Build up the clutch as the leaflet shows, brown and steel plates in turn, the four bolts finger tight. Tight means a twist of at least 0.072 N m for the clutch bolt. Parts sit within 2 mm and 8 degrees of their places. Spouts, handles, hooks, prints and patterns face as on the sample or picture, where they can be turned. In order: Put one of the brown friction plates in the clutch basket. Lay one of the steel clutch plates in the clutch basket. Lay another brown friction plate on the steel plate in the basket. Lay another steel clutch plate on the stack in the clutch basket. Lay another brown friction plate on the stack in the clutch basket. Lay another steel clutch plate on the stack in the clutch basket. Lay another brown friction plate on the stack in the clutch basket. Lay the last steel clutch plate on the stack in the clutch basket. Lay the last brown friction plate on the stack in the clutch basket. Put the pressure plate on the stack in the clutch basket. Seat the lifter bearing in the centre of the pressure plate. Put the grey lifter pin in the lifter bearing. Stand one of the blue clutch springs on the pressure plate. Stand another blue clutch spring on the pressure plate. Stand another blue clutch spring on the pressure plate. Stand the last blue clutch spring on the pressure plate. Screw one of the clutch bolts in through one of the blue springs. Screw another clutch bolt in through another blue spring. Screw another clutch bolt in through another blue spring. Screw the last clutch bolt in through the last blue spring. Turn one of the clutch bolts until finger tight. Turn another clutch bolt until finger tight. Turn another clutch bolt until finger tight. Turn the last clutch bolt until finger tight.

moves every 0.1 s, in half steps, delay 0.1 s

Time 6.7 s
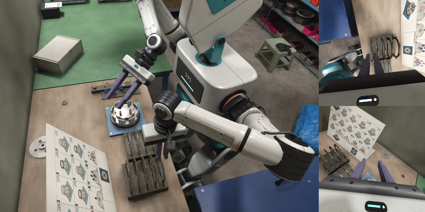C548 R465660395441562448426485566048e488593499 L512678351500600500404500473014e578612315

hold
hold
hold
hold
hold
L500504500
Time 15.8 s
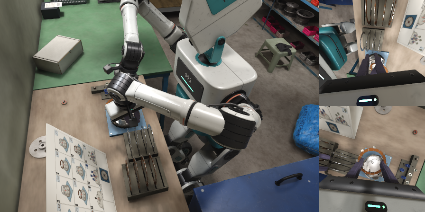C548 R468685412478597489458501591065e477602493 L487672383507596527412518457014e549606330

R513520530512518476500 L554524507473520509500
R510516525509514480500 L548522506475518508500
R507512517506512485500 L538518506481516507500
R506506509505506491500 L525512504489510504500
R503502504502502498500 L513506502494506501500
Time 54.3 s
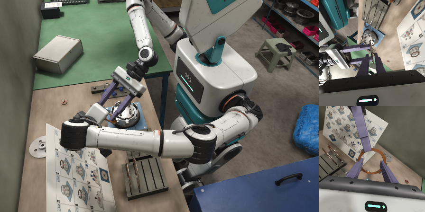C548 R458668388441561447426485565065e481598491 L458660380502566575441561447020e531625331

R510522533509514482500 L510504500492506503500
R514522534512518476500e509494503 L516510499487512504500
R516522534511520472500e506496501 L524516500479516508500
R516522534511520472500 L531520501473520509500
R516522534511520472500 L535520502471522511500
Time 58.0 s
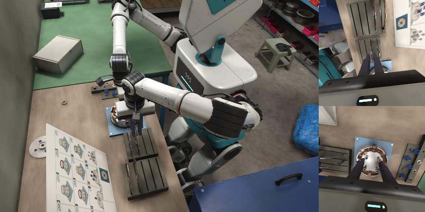C548 R472700420500600500472500596055e470612492 L488688382500600500404500474014e545604335

hold
hold
hold
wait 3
R500492500 L500490500
R500478500500500502500e511486502 L500474500e509488507
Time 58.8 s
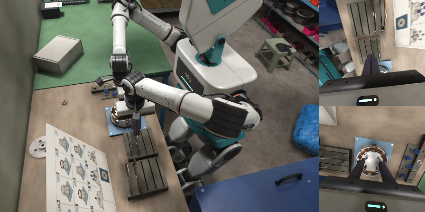C548 R472700420500600500472500596055e470612492 L488688381500600500404500474001e545604335

R498450498497498507500e518474511 L500444500e516480509
R494426499494494511500e524470520 L502418500e518478511
R489412498491490516500e529466529 L500402500e518476513
R485408496488488522494e532466533 L496400501504498497500e513480516
R483410495486488525500e532470535 L482412499510492496500
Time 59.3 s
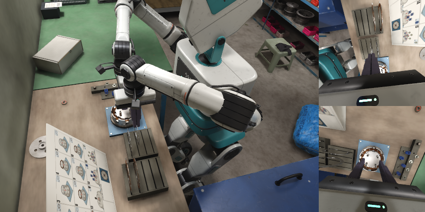C548 R470684419492600495468502595055e475605497 L488671381500600500404500474001e549599338

R485416493486488525500 L465430496517486493500
R485432484486486527500 L448458491523482490500
R487452474486486527500 L435482489527480489500
R490476465486488525500 L431500488529478491500
R492492463486488525500 L433506487527478491500
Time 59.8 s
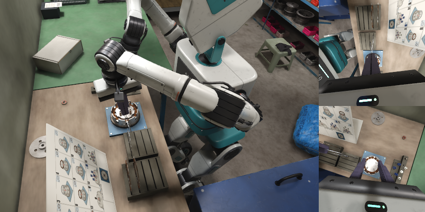C548 R466663416469593479455505589049e482599505 L477654380506598518408513462001e542602341

R493498461486486527500e511488496 L435508489527478491500
R493498461486486527500e513486496 L440508492527478491500
R493498461486488525500 L454508494527478491500
R494500463484488525500 L469510499527478491500
R494500463484486525500 L484510503527478491500
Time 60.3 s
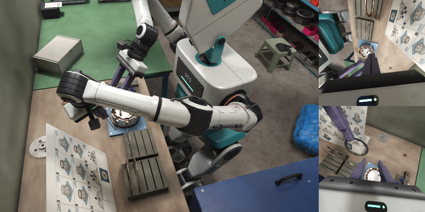C548 R464662405451579463444504583049e485596503 L461656377509589545420533450001e527615344

R496500462486486525500 L493508505527478491500
R497500462487490520500 L497508507527478491500
R498498466491492516500 L497510507527478491500
R500500478495494509500 L499510506525482492500
R502500487499498504500 L501506506519486493500
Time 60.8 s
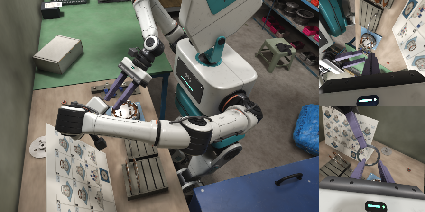C548 R463662395441562448435501576049e485595498 L458659379504573568435554446001e529623334

R501500494 L501502504510492496500
L500502502504498499500
hold
hold
hold
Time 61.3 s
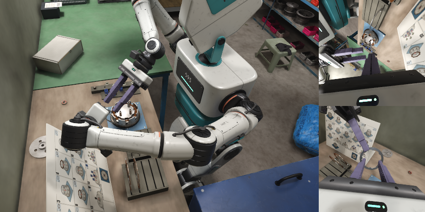C548 R463662393440561448434500575049e485595496 L458660380502566575441561447001e532626330

hold
hold
R497504496
R493508493
R483518485
R478524477e488508476
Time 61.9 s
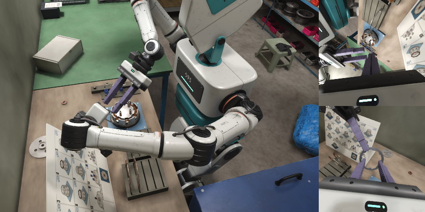C548 R462663392440561448434500575049e484596495 L458660380502566575441561447001e532626330

R480522479e490506479
R485516486e493506485
R493510493
R498502498500498500514
R500498500
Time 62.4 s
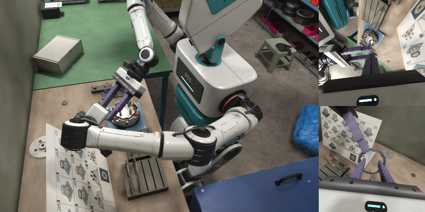C548 R458668388441561448434500575049e482598490 L458660380502566575441561447001e532626330

hold
hold
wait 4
L500500500500500500519
hold
hold
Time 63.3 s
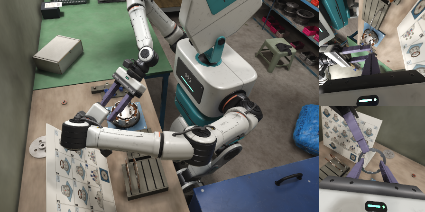C548 R458668388441561447433500574060e482598491 L458660380502566575441561447001e531626330

hold
hold
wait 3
R499504504
R499508508500502500500
R503516518503504495500
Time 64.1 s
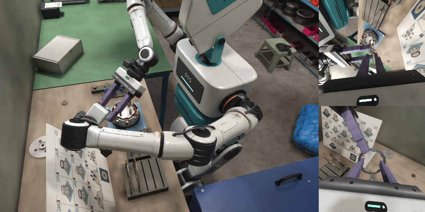C548 R458668388441561447433500574060e481598491 L458660380502566575441561447020e531626330

R507522529506506489500 L501502496498500500500e502492502
R512524534509510482500 L510504486492506503500
R516524536514512475500 L519508479485512507500
R516524536515514471500 L527514467479516508500
R517524538517516469500 L534518460475520508500
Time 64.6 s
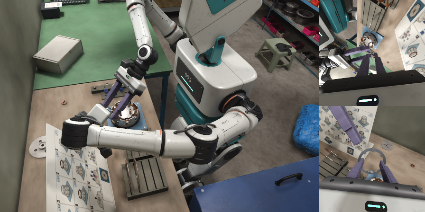C548 R460674396446572456439503579060e481598494 L460661377503571571437556447020e533624330

R518524535517516471500 L537520457471522509500
R518524535515516471500 L537520457471522509500
R516524536515516471500 L537520457471522511500
R517524538517514471500 L538520459471522511500e532474488
R517524538517514471500 L537520457473522509500e535474490
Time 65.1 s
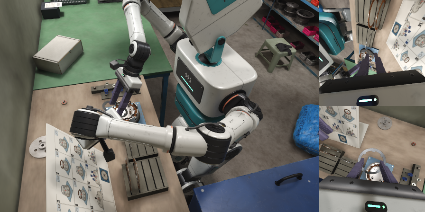C548 R465680406465590476454506588060e478601494 L470667365508587549422535449020e539619327

R516524536515516471500 L540520459473522509494
R516524536515516471500 L540522459471522509500
R516524536516516473500e489516496 L540522459471522509500
R513520530514514475500e491512495 L540522459471522509500
R512516524511510480500 L540524461473522511500
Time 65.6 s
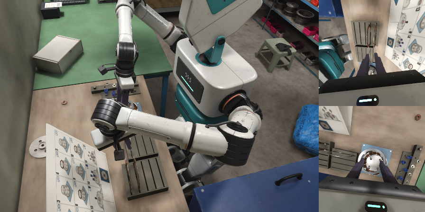C548 R470687416489599494468503595060e474606494 L481673354506597522409515460020e550613323

R507510515506506489500 L537522465477518508500
R503504508503502495500 L529518471481516505500
L519510480487510504500
L510506490492504501500
hold
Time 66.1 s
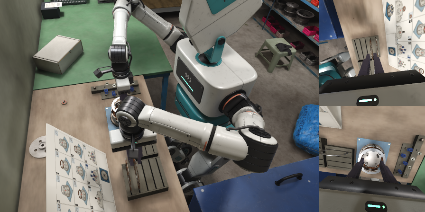C548 R472690420500600500473500596060e472608494 L490678345500600501403501474014e560612319

hold
L500500500
R500500500
hold
R500506500 L500504500
R500512500 L500512500
R502524500 L500526500e502502498
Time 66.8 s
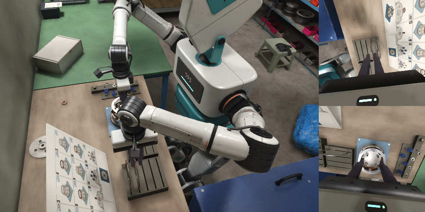C548 R471690420500600500473500596060e472608494 L490679344501600500403501475014e561612319

R502536500 L500534500
R500536500500498500500 L500532500
R500530500 L500526500
R500518500500500500500 L500516500
R500510500
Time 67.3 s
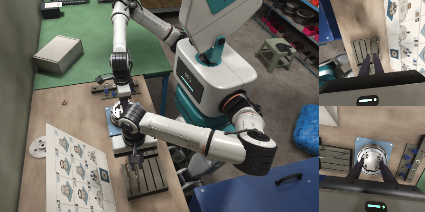C548 R472698420500600500472500596060e470611492 L490686344501600500403501475014e560614318

hold
hold
R500500500500500500490 L500500500500502500486
R500500500500500500490
R500500500500500500490
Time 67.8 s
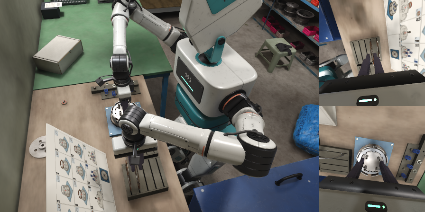C548 R472700420500600500473500596060e470612492 L490687344501600500403501475014e560614318

hold
hold
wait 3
L502500500500500500500
hold
hold
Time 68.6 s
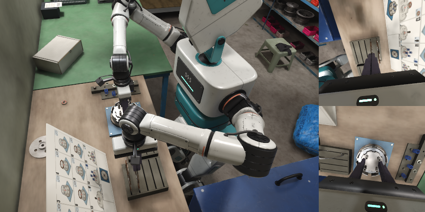C548 R472700420500600500473500596050e470612492 L490687344500600500403500475001e560614318

R500490500 L500490500
R500478500 L500474500
R498452498497496505500 L500444502
R494426499496492511500e526466520 L500416502
R489412498493488519500e535458524 L501402504502498500500
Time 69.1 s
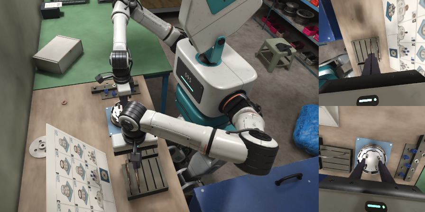C548 R471694420499600499471501596050e471610494 L490681344500600500403500475001e561612319

R487408496490484524497e534464531 L497402507504496499500
R483410495488480526500e532468533 L489416518511492496500
R483414493489480528500 L479434532519484491500
R485432484489482528500 L464462537525480490500
R488454476489482528500 L452486537527480491500
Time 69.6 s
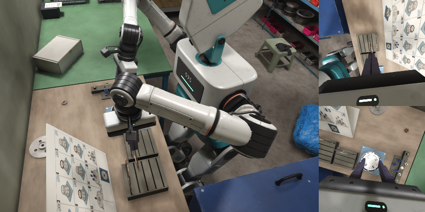C548 R468669418477596487456501590050e480600502 L488656349503600509405506469001e557606325

R490476465488480526500 L443502534527478491500
R491490461488480526500 L439508535527478489500e438522529
R493498461488482526500 L439508535527478489500
R493500461487482529500 L439508535527478491500
R493500461487480529500e510492496 L443510534527478491500
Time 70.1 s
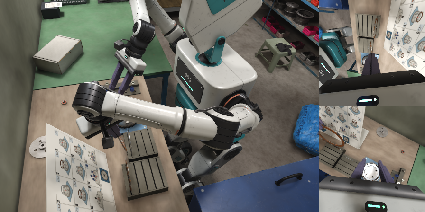C548 R465662409456585471441497581047e483598503 L473655359509593535415526454001e540611333

R493498461488480526500 L450510537527478491500
R493498461488480526500 L463508543529478491500
R495500460488482526500 L475510545529478491500
R498500464490484522500 L483510545527478491500
R500500467493488515500 L487510545527478491500
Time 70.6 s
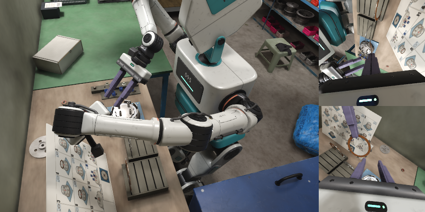C548 R463662398443567453429488569047e484596500 L461658370507579561429547447001e529621336

R500500478495494509500 L489508541523482492500
R502500487 L491506532517486495500
R501500496 L495502519510492498500
L499500506504496499500
hold
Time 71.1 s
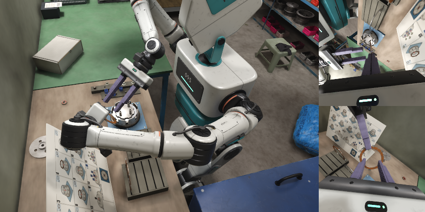C548 R463662393441561447426485566047e483596497 L458660380501566575440560447001e532626330

hold
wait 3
R495504497
R490508492
R483516485500498502500
R476522478
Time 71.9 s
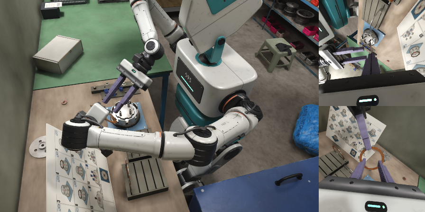C548 R462663392441561447426485566047e483597496 L458660380501566575441561447001e532626330

R478522479e492506477
R485514484
R493506493
R498504498502500500520
hold
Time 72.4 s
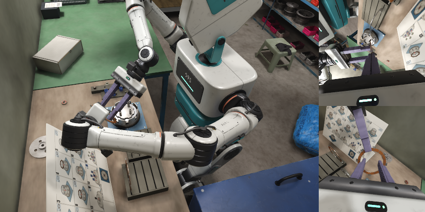C548 R457667388441561447426484565047e480599491 L458660380501566575441561447001e532626330

hold
R500498500
hold
hold
L500502500500500500519
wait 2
